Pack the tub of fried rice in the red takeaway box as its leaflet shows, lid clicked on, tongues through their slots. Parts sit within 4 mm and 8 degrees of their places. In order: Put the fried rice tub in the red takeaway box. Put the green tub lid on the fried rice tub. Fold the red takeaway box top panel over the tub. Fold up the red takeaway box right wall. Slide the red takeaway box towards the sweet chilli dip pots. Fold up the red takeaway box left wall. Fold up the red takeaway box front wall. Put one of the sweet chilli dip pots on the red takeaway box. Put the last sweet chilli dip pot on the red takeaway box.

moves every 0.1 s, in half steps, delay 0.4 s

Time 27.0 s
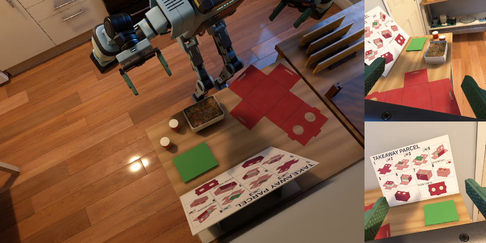C565 R455668358548534419413505451110e390713421 L567690428430529435448542574110e631740496

hold
R500494500 L500494500e505488505
R499478502e507490488 L498478500e514466515
R499460502e512478483 L499460502498500499500e517444521
R499448502498500499500e512466483 L500448502e517434521
R499446502e509458486 L500446502e514432515
R498452500e506458490 L498452500e509440514
R500462500e505462495 L498460500e504448518
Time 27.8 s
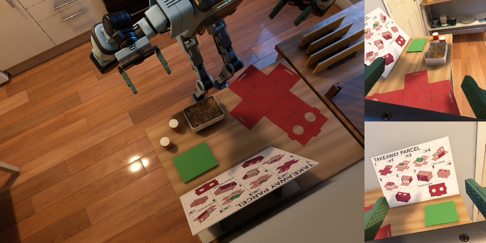C565 R455665359548534419413505451110e391712420 L567686428430529435448543574110e632737497

R501474498502500501500e507472496 L501472498e502456526
R501488496e509486496 L503488497502500501500e500470529
R501500496e507500496 L501502498e500488518
R501506498
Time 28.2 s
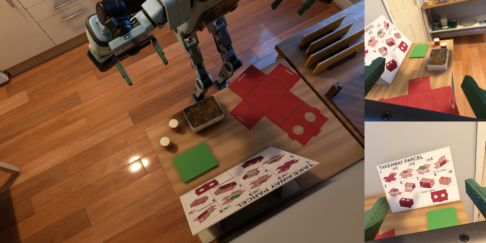C565 R455653359548533419413505451110e393703417 L567675429430529434448543574110e636722500

hold
hold
R500500502502500500492 L500500502
R505516503507498503500 L500516502504500499500
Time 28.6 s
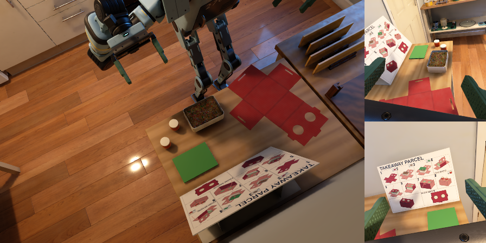C565 R455652358548534419413505451110e395700416 L567673428430529435448542574110e636715505

R512538506513496505481 L499534502510500498500
R523568509522492505500 L497558505516500496500
R530590514528488508475 L498580509522500497500
R533600517533486509500 L500594508526500496500
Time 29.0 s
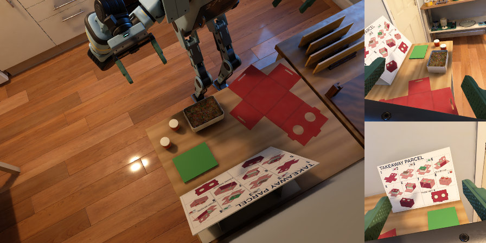C565 R455652358548535420413505450102e395700416 L567674428430529435448542574110e636716505

R533602519535486508474 L498602511528500496500
R533604517535486510500 L498604511527498494500
R533604517535486510478 L498604511527498494500
R531602518535486510500 L498602511528500496500
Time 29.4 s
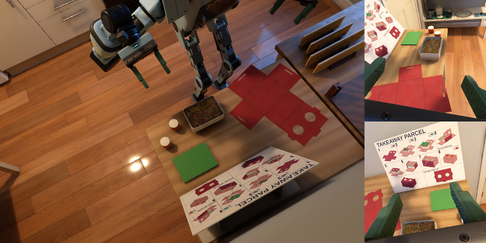C565 R461668361551551431417510446064e395704417 L567688430431540439449533580110e636719510

R529600518535488508495 L498602511528500496500
R526586516528490508500 L498596511525500494500
R522570513524490507500 L498586511523500495500
R515548511518492506500 L500566508519500495500
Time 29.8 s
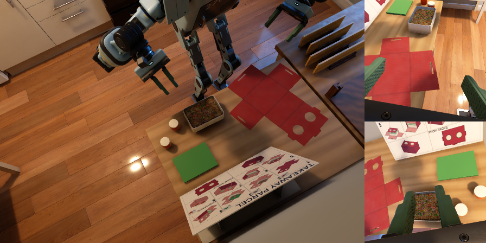C565 R468691365553570452422519441027e396708420 L566711432433554449449518584110e634724516

R510530506511496504500 L499544504512500497500
R505514503 L499522502506500499500
hold
hold
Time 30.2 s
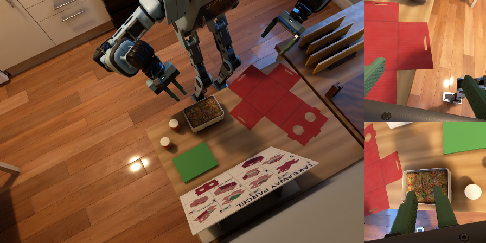C565 R473709368552581473425528440024e395709421 L566731435435565460450503586110e632728520

hold
hold
B501498500
B502494499
B502490498
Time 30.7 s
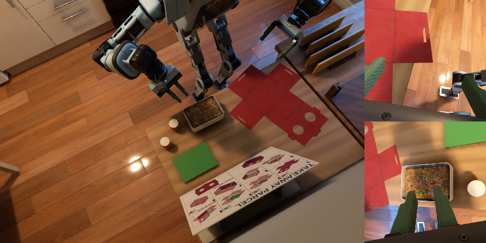C565 R474711369551583476425529440024e395709421 L566736435436567463450500587110e631729520

B503485497
B505481497
B506478496
B507475495
B507472495
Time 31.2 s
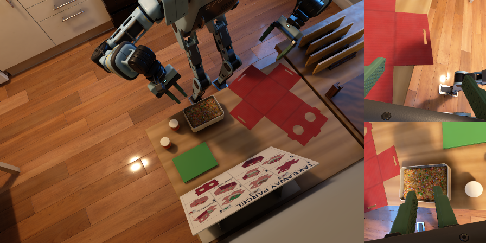C565 R473711368551583476425528440024e393709419 L565736434436567463450500587110e630729518

B508469494
B508467494
B509465494
B509464493
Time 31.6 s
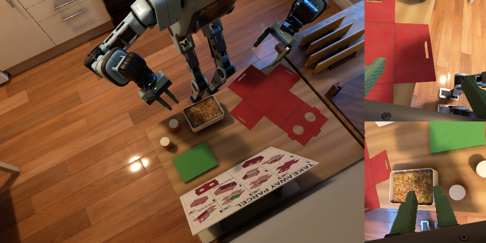C565 R465711362551583475425529441024e386709413 L558736427435567463451500587110e623729509

B510463493
B510462493
B510462493
B509463493
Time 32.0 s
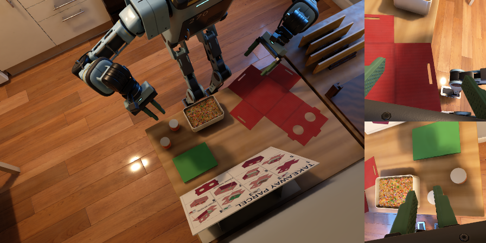C565 R451711351550582474423529442024e374709405 L545736414435567465453500588110e613729496

B509464494
B509465494
B508467494
R500500500 B508469494
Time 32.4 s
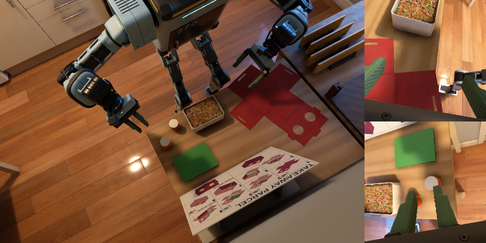C565 R438711341550582473422529444024e360709395 L533736402434567466454500589110e601729481

B507472495
B506475495
B506479496
B505482497
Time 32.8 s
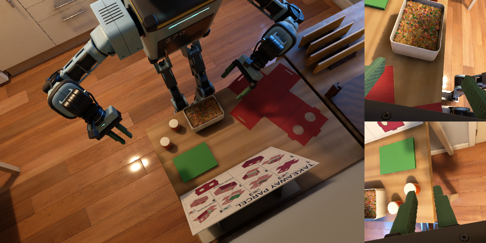C565 R422711329549582472421529446024e347709386 L518736388433567467456500590110e590729468

B504486497
B502490498
B501494499
hold
